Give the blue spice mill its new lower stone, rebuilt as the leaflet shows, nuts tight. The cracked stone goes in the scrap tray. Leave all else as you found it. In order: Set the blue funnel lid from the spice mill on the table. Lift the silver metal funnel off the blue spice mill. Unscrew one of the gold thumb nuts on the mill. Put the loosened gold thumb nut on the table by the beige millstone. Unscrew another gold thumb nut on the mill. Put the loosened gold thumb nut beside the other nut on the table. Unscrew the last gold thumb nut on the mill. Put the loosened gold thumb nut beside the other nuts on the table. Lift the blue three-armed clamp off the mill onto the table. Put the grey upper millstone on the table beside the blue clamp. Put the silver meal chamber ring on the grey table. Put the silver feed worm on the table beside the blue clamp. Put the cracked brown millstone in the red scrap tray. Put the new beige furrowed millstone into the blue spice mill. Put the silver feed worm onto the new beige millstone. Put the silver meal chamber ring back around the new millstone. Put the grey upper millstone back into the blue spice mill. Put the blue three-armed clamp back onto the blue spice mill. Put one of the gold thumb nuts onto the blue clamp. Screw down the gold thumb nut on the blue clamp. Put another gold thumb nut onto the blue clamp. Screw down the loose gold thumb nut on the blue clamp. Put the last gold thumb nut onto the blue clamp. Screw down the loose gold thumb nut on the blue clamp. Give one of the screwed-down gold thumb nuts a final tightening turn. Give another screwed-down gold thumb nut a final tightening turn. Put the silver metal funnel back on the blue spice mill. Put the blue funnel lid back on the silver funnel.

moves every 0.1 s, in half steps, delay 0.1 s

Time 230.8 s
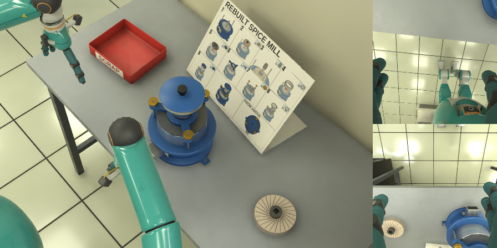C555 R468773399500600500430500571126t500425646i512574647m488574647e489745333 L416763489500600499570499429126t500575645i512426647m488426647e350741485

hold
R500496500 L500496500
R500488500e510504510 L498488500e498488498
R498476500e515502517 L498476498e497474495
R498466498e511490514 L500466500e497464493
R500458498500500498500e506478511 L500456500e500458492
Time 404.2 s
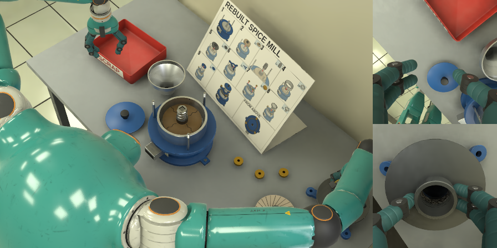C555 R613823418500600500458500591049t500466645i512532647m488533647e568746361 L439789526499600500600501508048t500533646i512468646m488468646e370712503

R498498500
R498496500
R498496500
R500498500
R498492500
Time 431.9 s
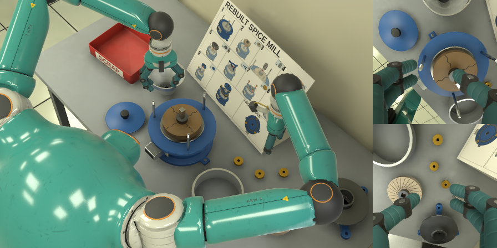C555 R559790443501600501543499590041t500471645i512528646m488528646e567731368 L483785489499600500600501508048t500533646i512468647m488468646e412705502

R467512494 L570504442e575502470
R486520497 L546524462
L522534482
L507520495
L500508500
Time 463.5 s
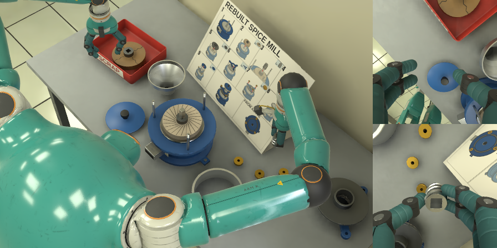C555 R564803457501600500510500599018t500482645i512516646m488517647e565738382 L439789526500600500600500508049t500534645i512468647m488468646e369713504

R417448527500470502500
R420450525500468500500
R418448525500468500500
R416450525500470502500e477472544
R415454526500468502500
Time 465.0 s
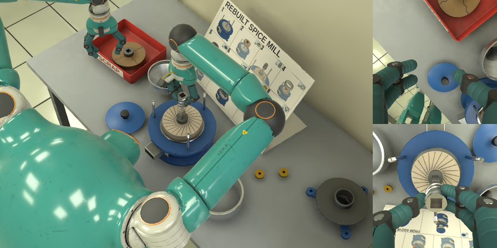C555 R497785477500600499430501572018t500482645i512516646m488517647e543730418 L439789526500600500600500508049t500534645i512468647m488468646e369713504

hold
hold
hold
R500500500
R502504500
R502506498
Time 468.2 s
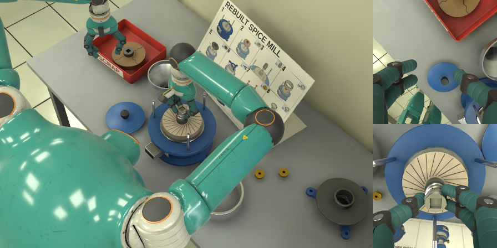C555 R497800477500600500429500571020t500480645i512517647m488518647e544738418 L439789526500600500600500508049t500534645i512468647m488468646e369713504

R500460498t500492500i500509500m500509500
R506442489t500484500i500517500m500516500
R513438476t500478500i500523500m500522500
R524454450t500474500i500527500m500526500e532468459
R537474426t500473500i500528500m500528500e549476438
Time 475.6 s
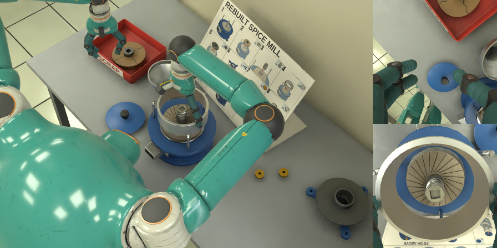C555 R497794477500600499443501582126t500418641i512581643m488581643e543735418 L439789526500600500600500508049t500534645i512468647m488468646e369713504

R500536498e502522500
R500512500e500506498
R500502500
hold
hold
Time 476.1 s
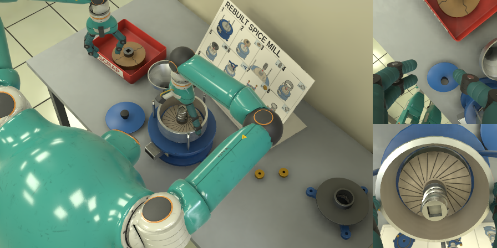C555 R497804477500600500443500582126t500418641i512581643m488581642e543739419 L439789526500600500600500508049t500534645i512468647m488468646e369713504

hold
hold
R498500500
R498506500
R498510498
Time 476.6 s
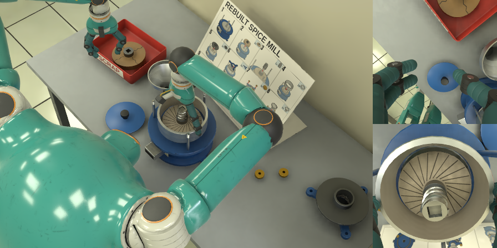C555 R497804477500600500443500582126t500418641i512581643m488581642e543740419 L439789526500600500600500508049t500534645i512468647m488468646e369713504

R500508500
R500506500
R500508500
R500508500
R500508500
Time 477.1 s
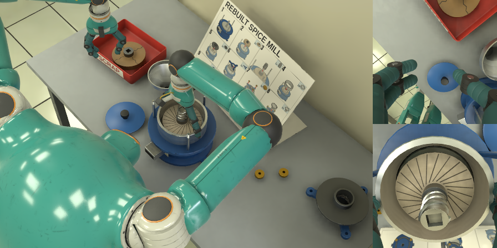C555 R497807477500600500443500582126t500418641i512581643m488581643e543742419 L439789526500600500600500508049t500534645i512468647m488468646e369713504

hold
R500506500500500502500
hold
R500498500500500500500
hold
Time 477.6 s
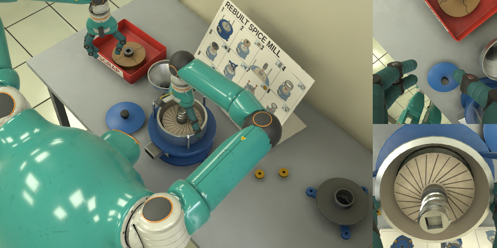C555 R496808477500600500443500582126t500418641i512581643m488580643e543742419 L439789526500600500600500508049t500534645i512468647m488468646e369713504

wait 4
R500502500t500520507i500486505m500485505
Rt500508504i500494503m500494503
Rt500499500i500501500m500501500
Rt500498499i500502499m500502499
Rt500497498i500503498m500503498
Rt500497497i500504497m500504497
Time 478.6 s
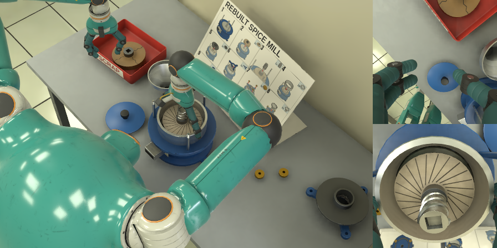C555 R496808477500600500443500582126t500415640i512583642m488582642e543742419 L439789526500600500600500508049t500534645i512468647m488468646e369713504

Rt500490492i500511492m500511493 L500500500
Rt500492493i500509493m500509494
Rt500494495
hold
R500498500m500501499
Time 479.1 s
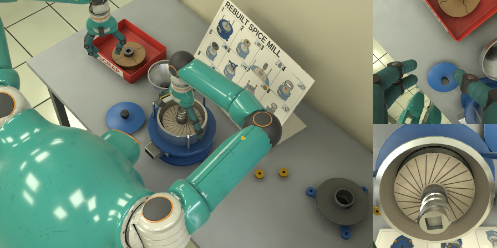C555 R496808477500600500443500582126t500407633i512592635m488592635e543742419 L439789526500600500600500508049t500534645i512468647m488468646e369713504

R500484500
R500464500
R500448500
R500438500
R500440500
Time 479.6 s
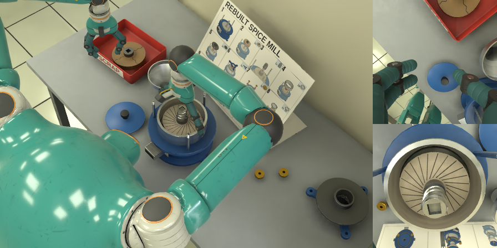C555 R496801477500600500443500582126t500406632i512593634m488593634e543738418 L439789526500600500600500508049t500534645i512468647m488468646e369713504

R500448500
R500470500
hold
hold
R525498488500502500500t500501501i500497502m500498501
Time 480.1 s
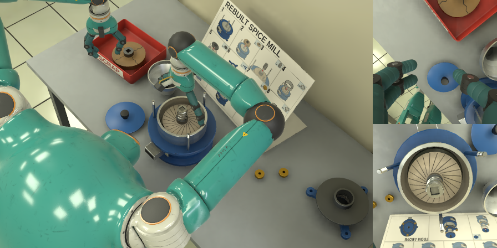C555 R496790477500600500442500582126t500406632i512593634m488593634e543733418 L439789526500600500600500508049t500534645i512468647m488468646e369713504

R552494473t500510508i500489508m500490507
R573492461500504500500t500511508i500488508m500489507e547490444
R584492457500504500500t500511508i500487508m500487508e550490432
R590492454500504500500t500512507i500487507m500488507e549494428
R590492454500504500500t500510506i500489505m500489506e543496427
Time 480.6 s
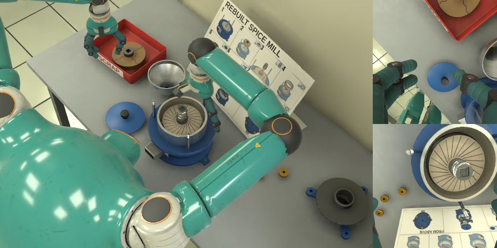C555 R511789470500600500445500583126t500416640i512582642m488583641e553732407 L439789526500600500600500508049t500534645i512468647m488468646e369713504

R590498454498504500500t500510504i500490503m500490504e538500428
R590502454498504500500t500508502i500490502m500490502e532500429
R590510454498504500500t500506500i500487500m500487500e528502430
R590512454500504500500t500505500i500488500m500489500
R590518454500504500500t500507500i500489500m500489500
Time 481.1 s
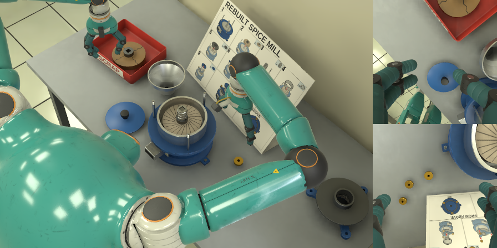C555 R537789457500600500448500585119t500430646i512565647m488566647e563731386 L439789526500600500600500508049t500534645i512468647m488468646e369713504

R588520454500504500500t500510500i500488500m500489500
R588522456500504500500t500510500i500488500m500489500
R588522456500504500500t500509500i500495500m500489500
R586522455500504498500t500508500i500495500m500496500e505500452
R588522454498504498500t500508500m500496500e502498458
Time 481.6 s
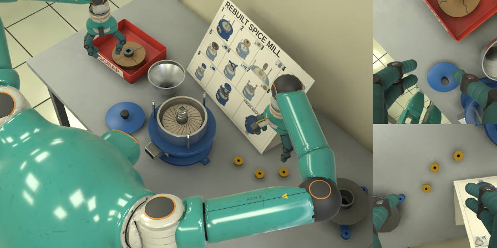C555 R562794444499600500451499587090t500442646i512548647m488550647e567734369 L439789526500600500600500508049t500534645i512468647m488468646e369713504

R588522454498504500500t500509500
R588522456500504500500t500501500i500497500m500496500
R588524456500504500500t500507500i500491500m500491500
R588522456500504498500t500503500i500499500m500499500
R588522456500504498500t500508500i500495500m500495500
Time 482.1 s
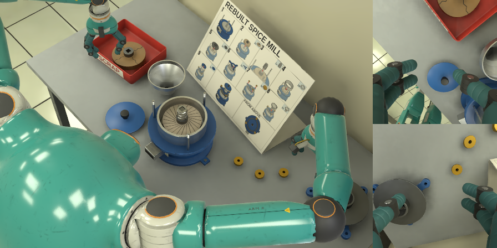C555 R586801432499600500454500589076t500450646i512544647m488544647e568736360 L439790526500600500600500508049t500534645i512468647m488468646e369713504

R588524454500504498500t500500499i500504500m500504500
R586526455500504498500
R579532460500504500500e502514511
R552540475t500499500
R525540488
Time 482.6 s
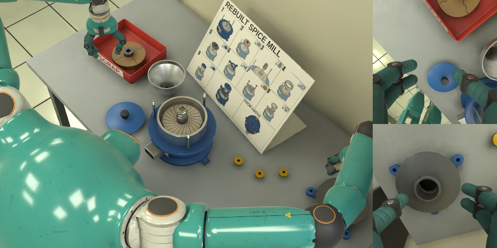C555 R610808420499600500458499591074t500454645i512545647m488544647e568740359 L439789526500600500600500508049t500534645i512468647m488468646e369713504

R507526495
hold
hold
hold
R500520502
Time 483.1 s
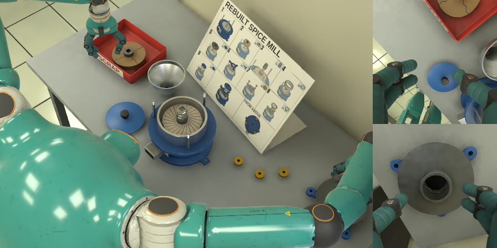C555 R613814418499600500458500591074t500454645i512545647m488545647e568742360 L439789526500600500600500508049t500534645i512468647m488468646e369713504

R500540502500502498500
R500544502
R500534500
R500528500
R500522500
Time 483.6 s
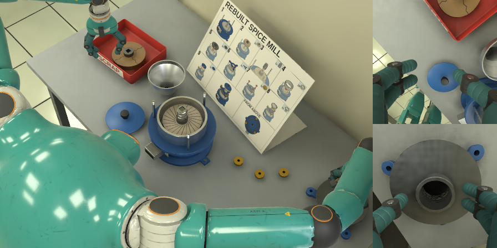C555 R613821418500600500459500591074t500454645i512545647m488545647e568746361 L439789526500600500600500508049t500534645i512468647m488468646e369713504

R500512500
hold
R500500500
hold
Rt500505500i500496500m500496500
Ri500495500m500495500
Rt500505500
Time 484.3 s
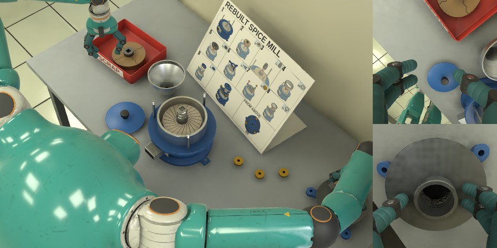C555 R613825418500600500459500591071t500456645i512544647m488544647e568748361 L439789526500600500600500508049t500534645i512468647m488468646e369713504

Rt500505500i500495500m500495500
Rt500505500i500495500m500495500
Rt500505500i500495500m500495500
Rt500505500i500495500m500495500
Rt500505500i500495500m500495500
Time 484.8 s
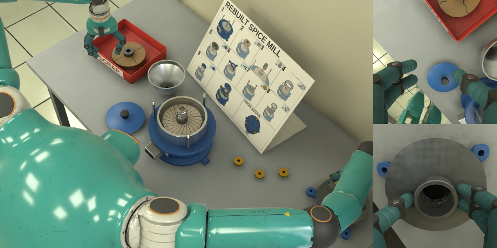C555 R613825418500600500459500591057t500463645i512537647m488537647e568748361 L439789526500600500600500508049t500534645i512468647m488468646e369713504

Rt500505500i500495500m500495500
Rt500505499i500496499m500495499
Rt500519495i500485497m500485497
Rt500532489i500476493m500475493
R500498500t500535487i500472492m500472492
R500488500t500536486i500472491m500471491
R500474502i500472492
R491446506m500470491
R479422514
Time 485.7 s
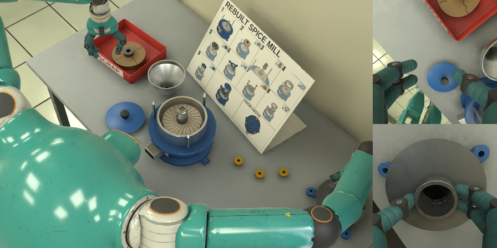C555 R613824418500600500459500591050t500467645i512533646m488534647e568748361 L439790526500600500600500508049t500534645i512468647m488468646e369713504

R452416525500500500500e498456489
R430426535e498460491
R421438542e499468496
R417448541e499476504
R416448543e498478510
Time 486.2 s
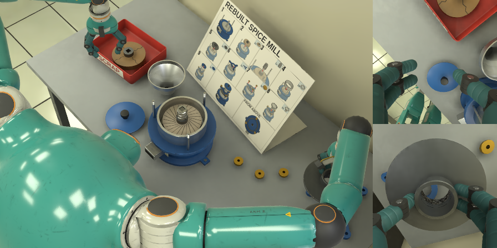C555 R599806426500600500459500591050t500467645i512533646m488534647e568738358 L439789526500600500600500508049t500534645i512468647m488468646e369713504

R416444545e499478516
R414450543e498482520
R412452544e499484528
R416444545e496480534
R416450543e494482540
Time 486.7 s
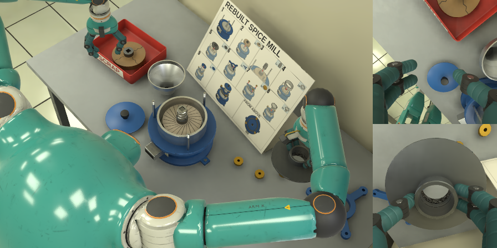C555 R576794437500600500459500591050t500467645i512533646m488534647e567733363 L439789526500600500600500508049t500534645i512468647m488468646e369713504

R414452545e494482544
R412460544e492486549
R410466546e489490555
R410468546e486488560
R408474545e482488564
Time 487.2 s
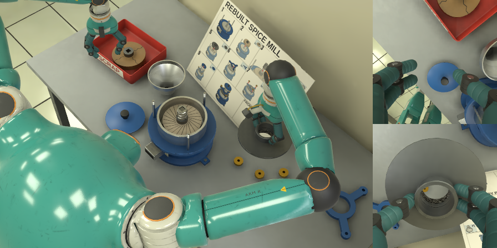C555 R552784450500600500459500591050t500467645i512533646m488534647e565729376 L439789526500600500600500508049t500534645i512468647m488468646e369713504

R408480545e479492567
R407478547e472490570
R407484547e468492571
R407482547e464490572
R410482546e458488569
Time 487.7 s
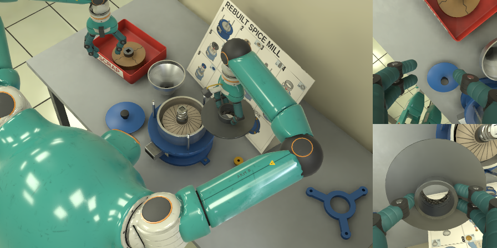C555 R526780463500600500459501591050t500467645i512533646m488534647e558727395 L439789526500600500600500508049t500534645i512468647m488468646e369713504

R408484545e454488569
R410484546e448488567
R421504540e452502558
R437522533e461510545
R464540518e481520527
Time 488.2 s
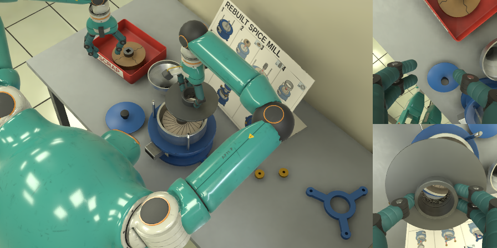C555 R503778474500600499459501591050t500467645i512533646m488534647e545726414 L439790526500600500600500508049t500534645i512468647m488468646e369713504

R489550502e498528508
R500548498e504526499
R500538498e504520499
R498522498e504512501
Re502502498
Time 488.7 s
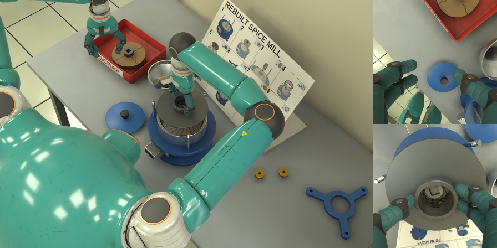C555 R497791477500600500459500591050t500467645i512533646m488534647e543733418 L439789526500600500600500508049t500534645i512468647m488468646e369713504

hold
hold
R500494498
hold
R500494498
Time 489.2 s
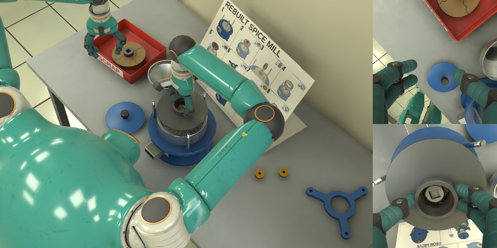C555 R497794477500600500459500591050t500467645i512533646m488534647e543734418 L439790526500600500600500508049t500534645i512468647m488468646e369713504

R499496496
R499500496
R500500498
R500502500
R498502500
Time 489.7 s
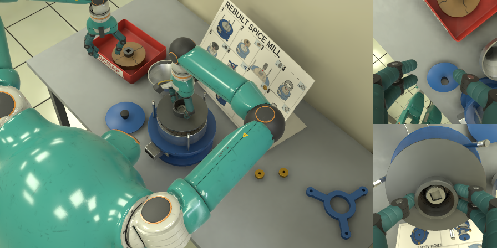C555 R497795477500600500459500591050t500467645i512533646m488534647e544735418 L439789526500600500600500508049t500534645i512468647m488468646e369713504

R498502498
R500500498
R500500500
R500500500
R498502500
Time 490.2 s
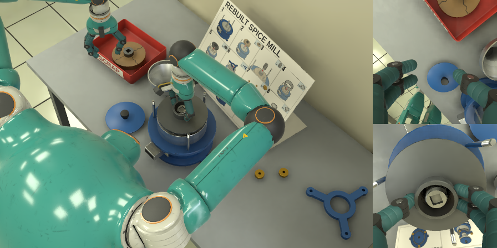C555 R497798477500600500459500591050t500467645i512533646m488534647e544736418 L439789526500600500600500508049t500534645i512468647m488468646e369713504

R498502500
R498500500
R500500500
R500498500
hold
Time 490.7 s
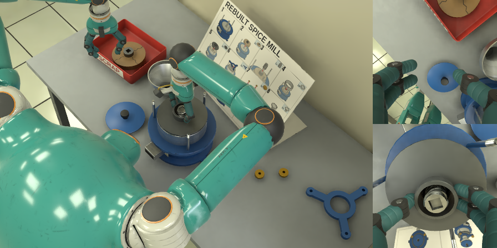C555 R497801477500600500459500591050t500467645i512533646m488534646e544738418 L439789526500600500600500508049t500534645i512468647m488468646e369713504

hold
R500502498t500519495i500485497m500485497
R500502498500498500500t500500501i500499500m500499500
Rt500498500i500501500m500501500
R500498500t500497500i500502500m500502500
R500480498t500497500i500503500m500503500e498480500
R503456496500502500500t500493500i500508500m500508500
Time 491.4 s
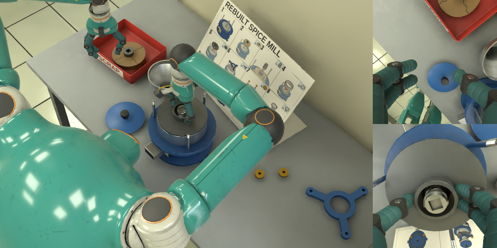C555 R497801477500600500458500591055t500464645i512535647m488536647e544738418 L439790526500600500600500508049t500534645i512468647m488468646e369713504

R514438492t500485500i500517500m500516500
R532438484500500500500t500479500i500521500m500521500
R561460471t500483500m500516500
R584486457
R593504451
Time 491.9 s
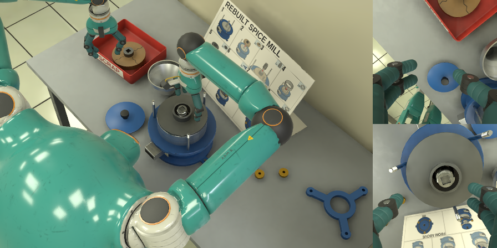C555 R504787473500600500459500591094t500444646i512555647m488556647e548730412 L439790526500600500600500508049t500534645i512468647m488468646e369713504

R595508451
R595510453e541498424
R593510453
R595508451
R593510453
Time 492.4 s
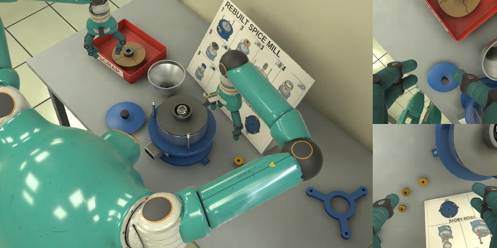C555 R528789461500600500458499591100t500441646i512558647m488559647e561731391 L439790526500600500600500508049t500534645i512468647m488468646e369713504

R592512455
R593518453
R590522454
R591528452e508502447
R590532454
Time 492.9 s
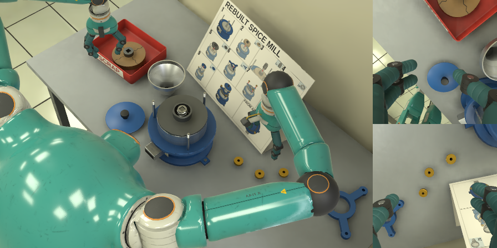C555 R556794447499600500459500591100t500441646i512558647m488559647e566733372 L439790526500600500600500508049t500534645i512468647m488468646e369713504

R588534456500498498500
R588536456
R588538456
R588540456500500500500
R588540454
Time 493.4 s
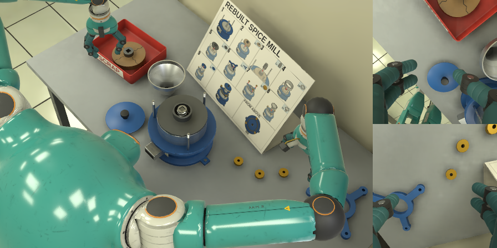C555 R581804434500600500458500591100t500441646i512558647m488559647e568736361 L439789526500600500600500508049t500534645i512468647m488468646e369713504

R588538456e500512490
R588540456e500514498
R584542457
R575548459
R552548475
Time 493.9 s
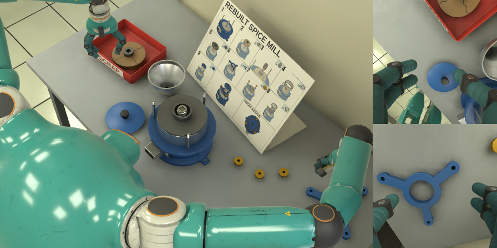C555 R606816422499600500458500591100t500441646i512558647m488559647e568742359 L439790526500600500600500508049t500534645i512468647m488468646e369713504

R525546488
R509528498
hold
R498500500
hold
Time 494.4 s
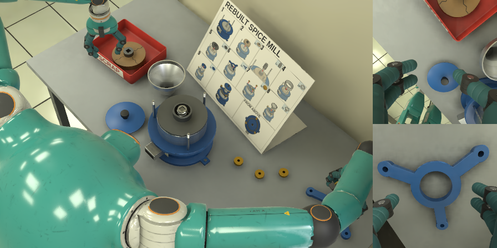C555 R613825418500600500458500591100t500441646i512558647m488559647e568747361 L439789526500600500600500508049t500534645i512468647m488468646e369713504

R500504500
R502520502
R500538502
R500542500
R500536498
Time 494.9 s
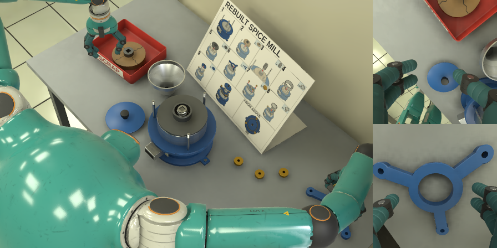C555 R613829418500600500458500591100t500441646i512558647m488559647e568750362 L439790526500600500600500508049t500534645i512468647m488468646e369713504

R500528502
R500522500
R500512500
R500504500
hold
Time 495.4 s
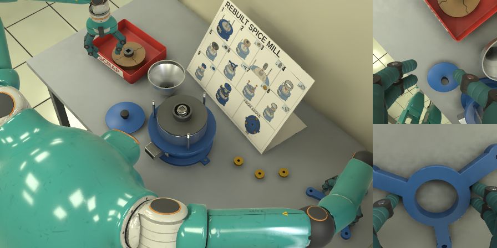C555 R613836418500600500458500591101t500441646i512558647m488559647e567754364 L439789526500600500600500508049t500534645i512468647m488468646e369713504

hold
Rt500507500i500495500m500496500
hold
Rm500496500
Rt500502500i500495500m500495500
Ri500495500m500495500
Rt500497500i500495500m500495500
Rt500496500i500494500m500494500
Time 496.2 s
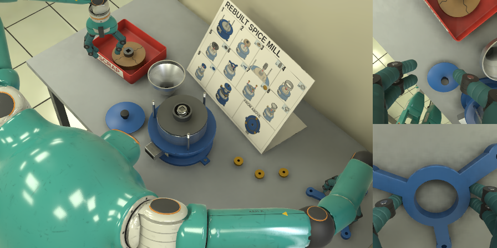C555 R613836418500600501458499591090t500446645i512553646m488554646e567754364 L439790526500600500600500508049t500534645i512468647m488468646e369713504

R500502500i500494500m500494500
Ri500499500m500494500
Rm500494501
Rt500507501i500495501
Rt500519500i500487500m500487500
Rt500529498i500478499m500479499
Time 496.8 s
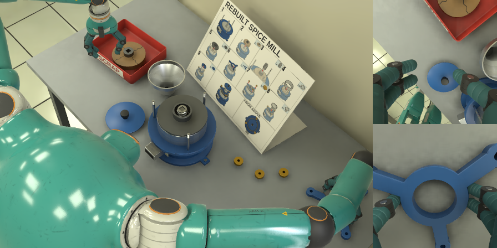C555 R613836419500600501458499591088t500445646i512550646m488551646e567754364 L439789526500600500600500508049t500534645i512468647m488468646e369713504

Rt500530496i500476498m500476498
R500496498t500530496i500475498m500475498
R500486498m500474498
R495464503e503472494
R486440510m500475498
R468430516
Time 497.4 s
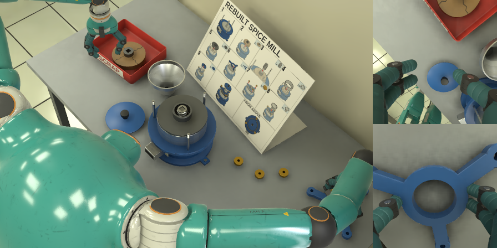C555 R613833418500600500458500591083t500448646i512548647m488549647e568751363 L439789526500600500600500508049t500534645i512468647m488468646e369713504

R443436530498498500500
R425446539500496500500
R416452543500496500500
R417456541500496502500
R416456543500496502500e500476512
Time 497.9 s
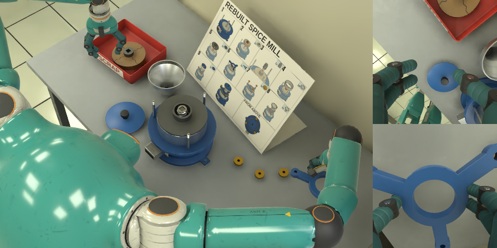C555 R597817426501600500456500590083t500448646i512548647m488549647e568742359 L439789526500600500600500508049t500534645i512468647m488468646e369713504

R416458543500496500500e499478518
R416458543500496500500e498482522
R416456543500496502500e499484528
R417458541500496502500e497486534
R414456543500496502500e497486538
